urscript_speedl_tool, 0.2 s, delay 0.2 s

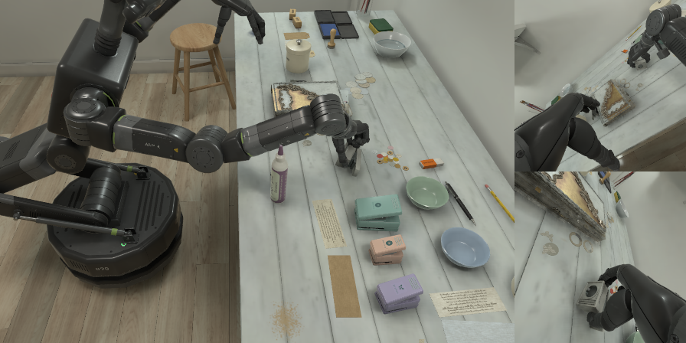R 247 724 757, 28 95 -15, 47 0 88, 52, tips 15 14 125, 23 80 125, 6 81 126, -10 40 66, -22 39 60. L -49 513 984, 0 100 0, -100 0 -5, 96, tips 15 12 123, 21 -106 124, 4 -106 125, -13 -107 122, -28 -104 102. Camera 1503, 0 72 69, 100 0 0

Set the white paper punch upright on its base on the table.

speedl(in_tool([-0.022, -0.011, -0.070, 0.00, 0.00, 0.00]), a=5) # right
rq_move(166) # right
set_thumb([0.003, 0.029, -0.012]) # right
set_index([-0.004, -0.034, -0.006]) # right
set_middle([0.000, -0.028, -0.007]) # right
set_ring([0.000, 0.000, -0.012]) # right
set_little([0.002, 0.003, -0.007]) # right
speedl(in_tool([0.000, 0.000, 0.000, 0.00, 0.00, 0.00]), a=5) # left
rq_move(0) # left
set_thumb([0.000, 0.000, 0.000]) # left
set_index([0.000, 0.000, 0.000]) # left
set_middle([0.000, 0.000, 0.000]) # left
set_ring([0.000, 0.000, 0.000]) # left
set_little([0.000, 0.000, 0.000]) # left
